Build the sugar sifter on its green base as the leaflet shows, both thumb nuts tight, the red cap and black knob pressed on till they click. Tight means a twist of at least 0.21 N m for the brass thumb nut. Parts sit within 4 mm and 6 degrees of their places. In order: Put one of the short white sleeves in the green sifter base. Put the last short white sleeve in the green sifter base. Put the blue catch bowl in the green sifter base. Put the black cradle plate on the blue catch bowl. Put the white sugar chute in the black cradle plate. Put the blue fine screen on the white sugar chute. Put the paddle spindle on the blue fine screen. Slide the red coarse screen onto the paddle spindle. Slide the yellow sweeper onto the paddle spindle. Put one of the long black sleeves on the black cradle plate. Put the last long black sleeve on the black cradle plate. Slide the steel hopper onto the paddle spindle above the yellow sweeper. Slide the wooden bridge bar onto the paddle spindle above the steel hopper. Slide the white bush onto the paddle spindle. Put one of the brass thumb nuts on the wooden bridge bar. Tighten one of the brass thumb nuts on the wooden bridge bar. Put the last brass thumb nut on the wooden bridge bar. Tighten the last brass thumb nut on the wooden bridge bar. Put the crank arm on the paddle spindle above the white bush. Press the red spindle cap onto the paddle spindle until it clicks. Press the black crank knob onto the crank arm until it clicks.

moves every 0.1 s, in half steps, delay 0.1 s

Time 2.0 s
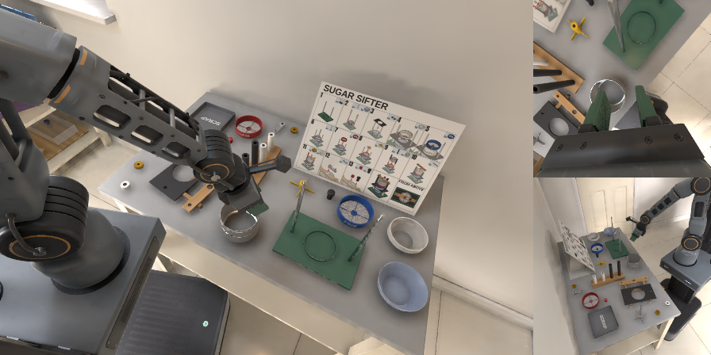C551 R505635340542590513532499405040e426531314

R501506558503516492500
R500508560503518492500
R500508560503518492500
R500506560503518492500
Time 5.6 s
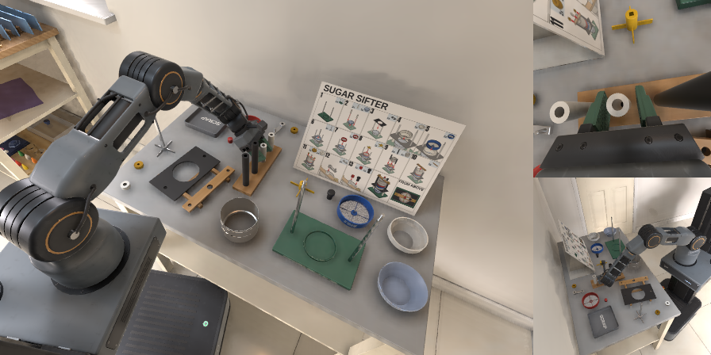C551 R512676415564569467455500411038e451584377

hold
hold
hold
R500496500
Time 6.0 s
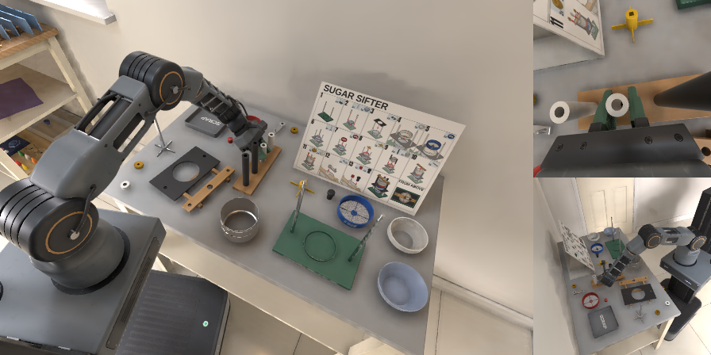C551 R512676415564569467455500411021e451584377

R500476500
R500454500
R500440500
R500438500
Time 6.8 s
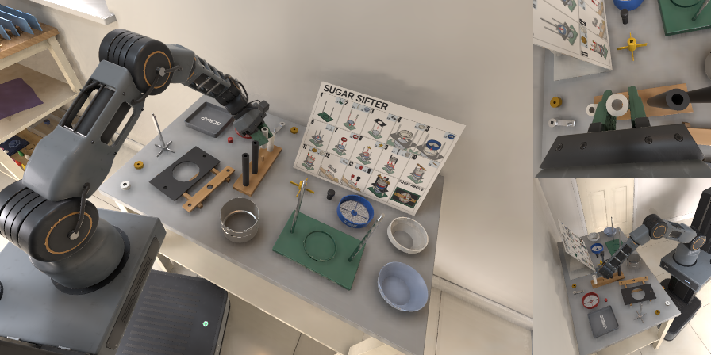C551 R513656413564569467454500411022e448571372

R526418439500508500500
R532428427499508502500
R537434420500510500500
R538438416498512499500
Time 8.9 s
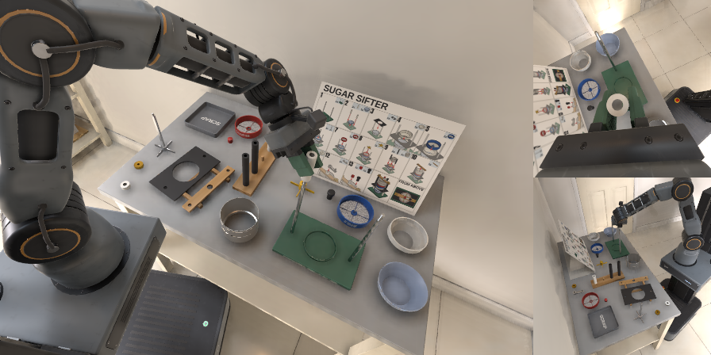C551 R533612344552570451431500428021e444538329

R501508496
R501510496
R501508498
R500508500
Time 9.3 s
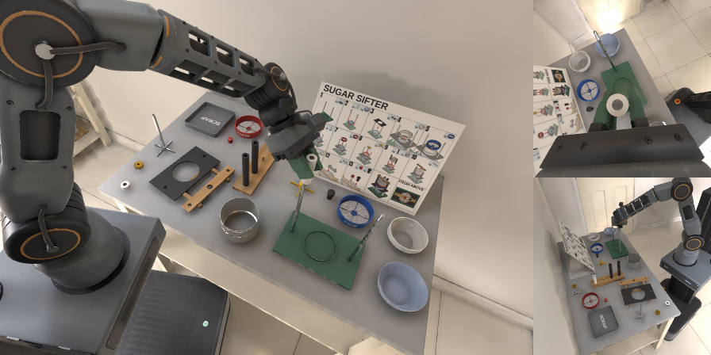C551 R533613343552569450431500428021e444538329

R500510500
R500510500
R500498500
hold
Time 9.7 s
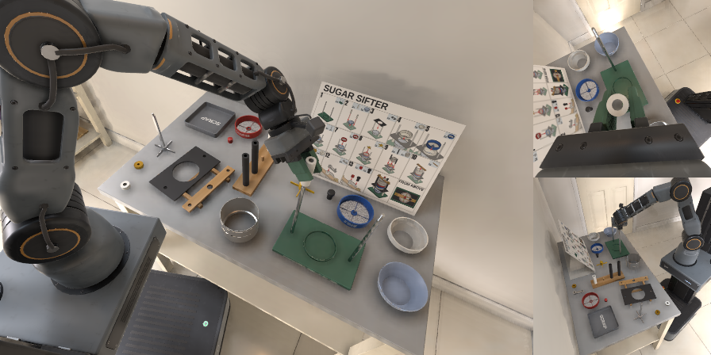C551 R533615343552569450431500428021e445538330

hold
hold
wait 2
R500498500
R500496500
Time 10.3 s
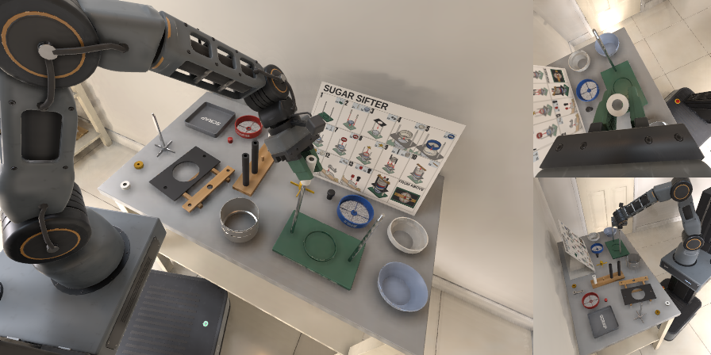C551 R533614343552569450431500428021e445538329

R501494498
R501496498501500498500
R501500498
R501506498
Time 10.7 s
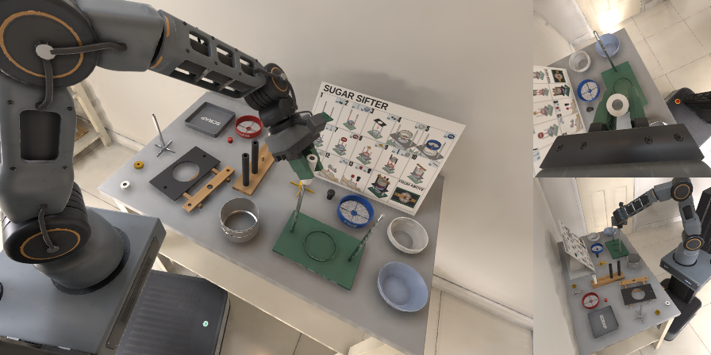C551 R533613343553569450431501428021e444538329

R500510500
R500512500
R500500500
hold
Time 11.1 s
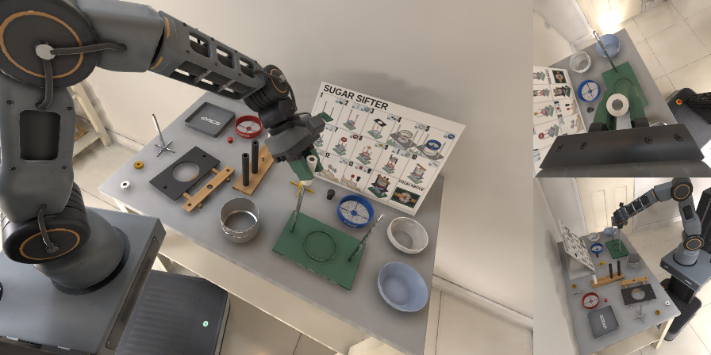C551 R534614343553569450431501428021e445538329

hold
hold
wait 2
R500498500
R500496500
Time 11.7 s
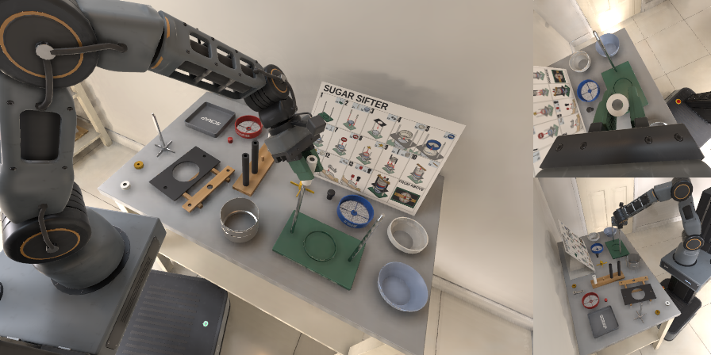C551 R534614343553569450431501428021e445538329

R499494502
R498496503
R498502503
R499506502
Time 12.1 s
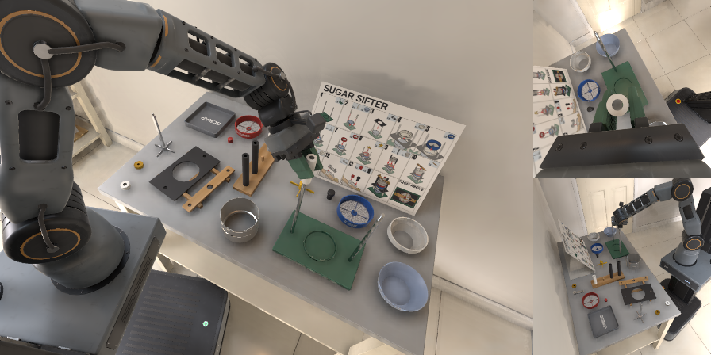C551 R533613343553569450431501428021e444538329

R500508500
R500508500
R500508500
R500508500
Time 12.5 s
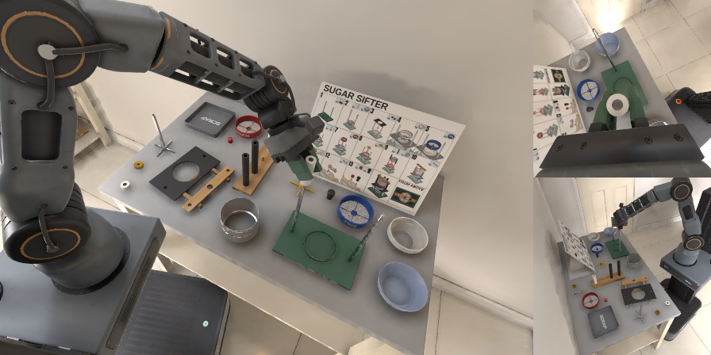C551 R533615343553569450431501428021e445538329

R500506500
hold
hold
hold
R500512500
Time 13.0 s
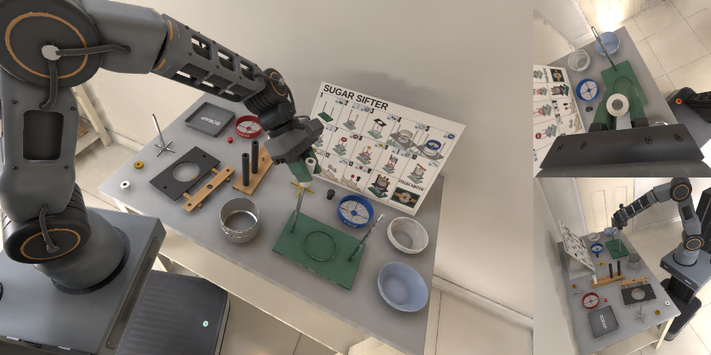C551 R533616343553569450431501428021e445538330

R500524500
R500534500
R500544500
R503568500
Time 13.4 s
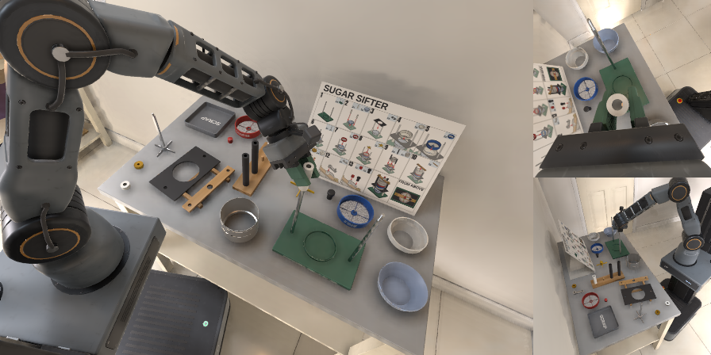C551 R533621344553569450431501428021e447539331

R501582498
R501590498
R501592498
R501592498
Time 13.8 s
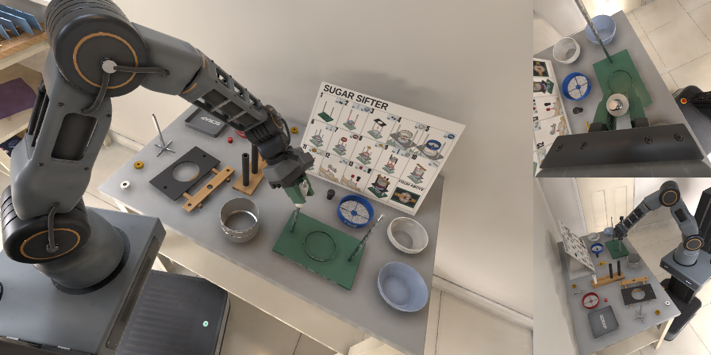C551 R533640344553569450431501428021e455545336

R501592498
R501592498
R501590498
R501584498
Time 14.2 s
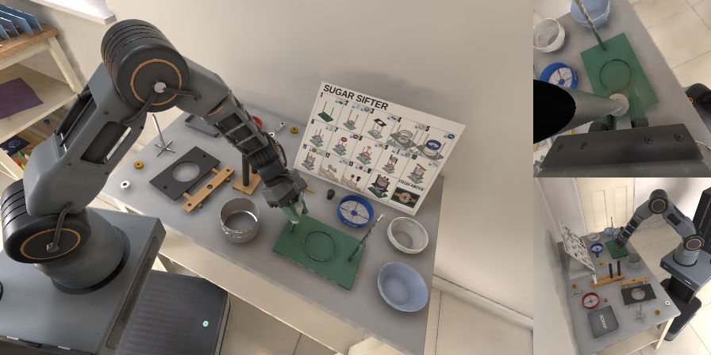C551 R533663344553569450431501428021e467559343

R501572498
R501554498
R500534497
R500516497
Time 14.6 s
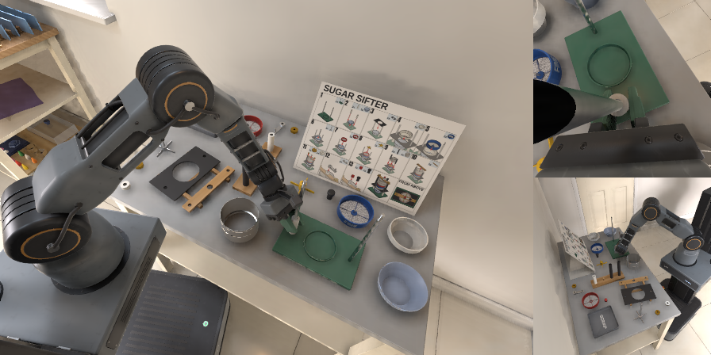C551 R533674344553569450431501428021e471566346

hold
hold
R500500500500500500500
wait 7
R500500500500500500519
hold
hold
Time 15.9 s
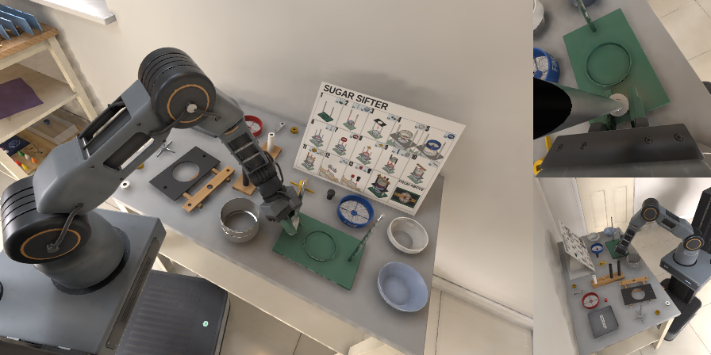C551 R533675344553569450431501428021e472567347

hold
hold
hold
R498496503
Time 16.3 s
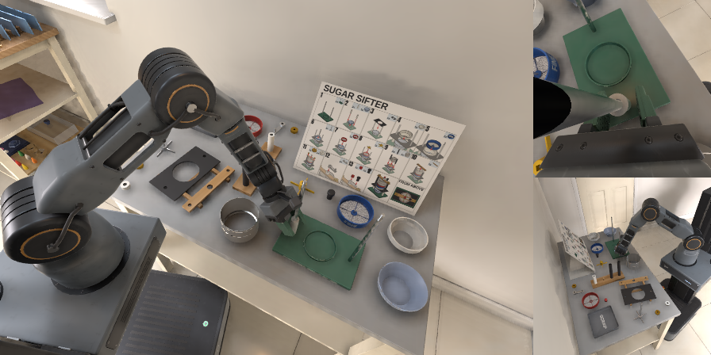C551 R533675344553569450431501428040e472567347

R486484512
R474470521502500501500
R465458524504500505500
R462456521508500509500
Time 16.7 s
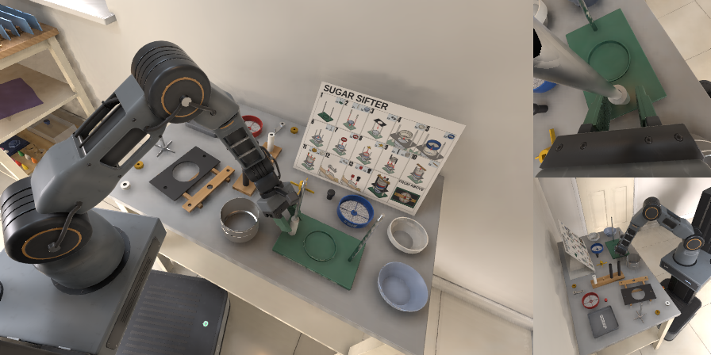C551 R529670347552570451431501427040e467561347

R464464508512500511500
R461472496516500519500
R442474484528500533500
R421474478540500543500
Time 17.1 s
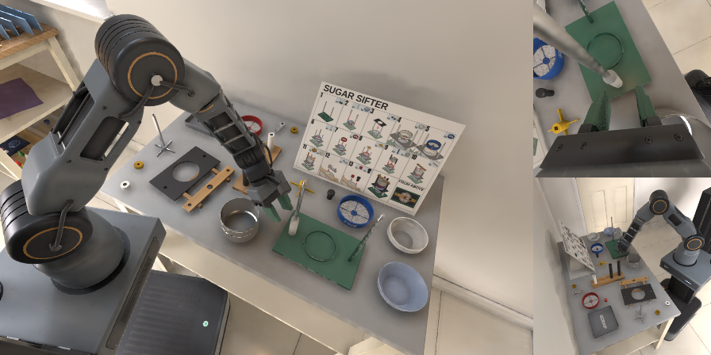C551 R521663348546578457431500427040e461553343

R417476478542500544500
R423480480539500542500
R430484483537500538500
R441488486532502531500
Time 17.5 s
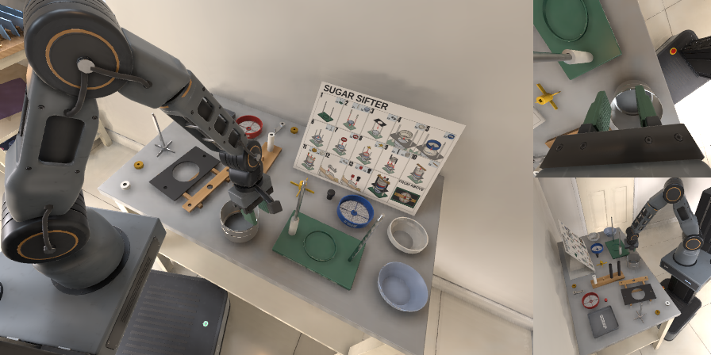C551 R502658343515598487432500427040e450540327

R459492492522500524500
R482496497510500513500
hold
R500500500
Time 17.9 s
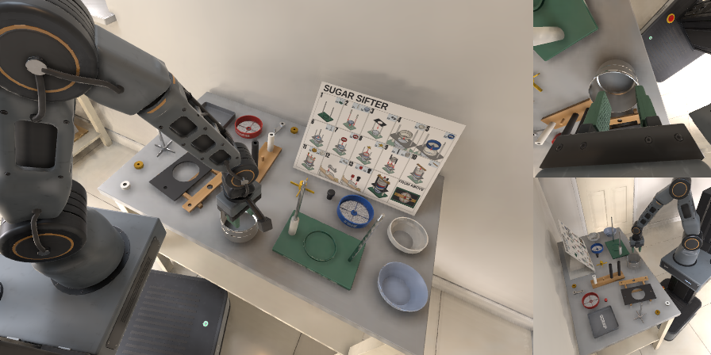C551 R495656342501600500431501427040e448538324

hold
B498500498
B491500490
B480500479
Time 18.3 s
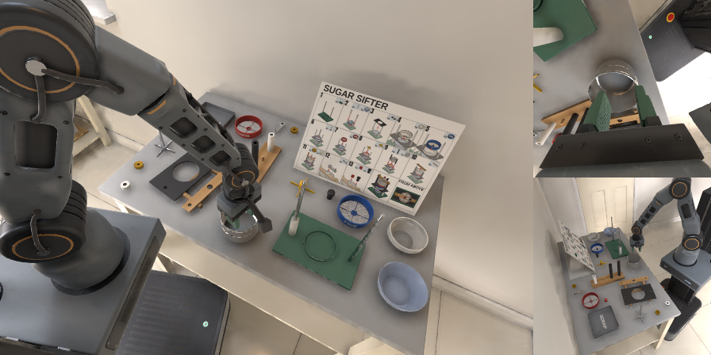C551 R495656340501600500430500428040e448538322

B469501468
B460502458
R500500497 B452502450
B445503444
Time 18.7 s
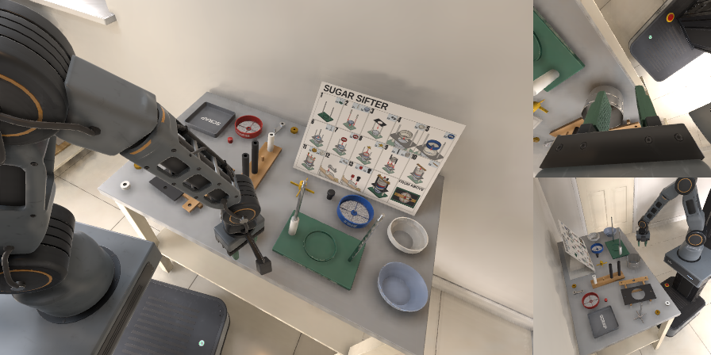C551 R496656312501600500422500437040e447538301

B439503438
B437504436
R500500500 B436504435
B436504436
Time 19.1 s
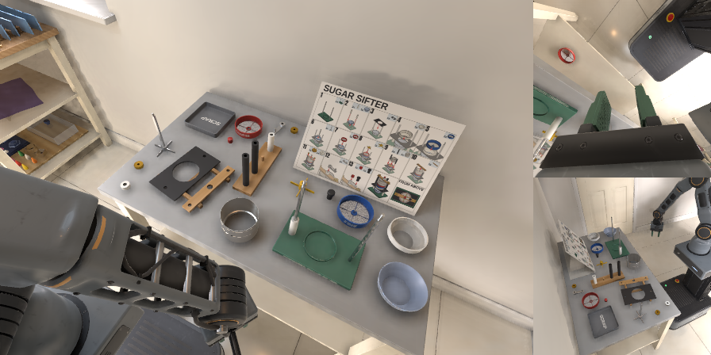C551 R492656274501600500412500452040e443538275

B438504439
B442503443
B449503450
B457502457
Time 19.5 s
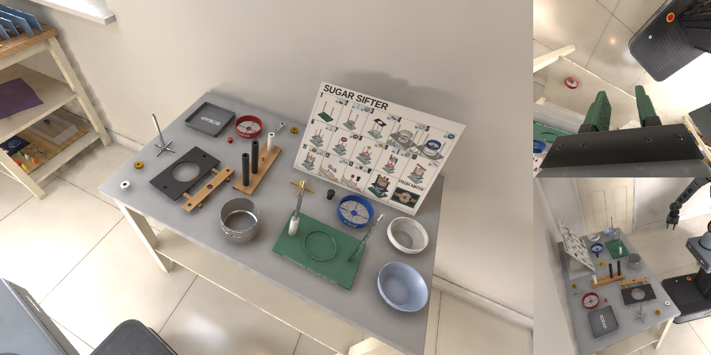C551 R479656233501600500405501469040e431538243

B466501466
B476501477
R500500503 B487501487
R502500504 B499501493
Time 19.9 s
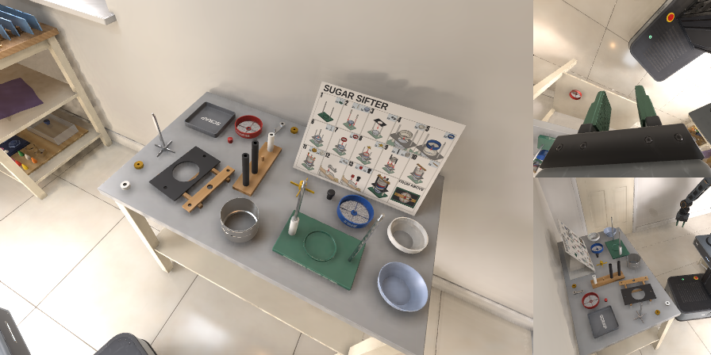C551 R470656214501600500402501478040e422538226

B511500487
B524500471
B537499454
R502500501 B548498442
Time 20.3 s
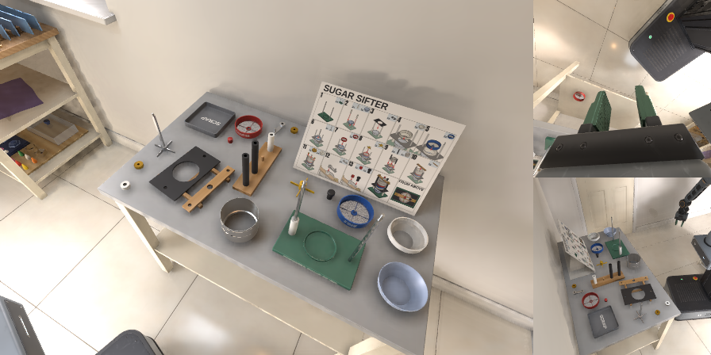C551 R474656214501600500401501483040e425538228

R501500498 B555497433
B559496429
B560496428
B558496432
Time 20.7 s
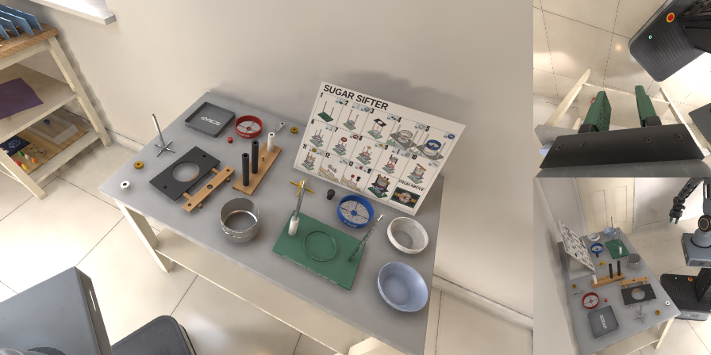C551 R489656211501600499400501504040e442538234

B554496438
B547497446
B536498460
B523499475
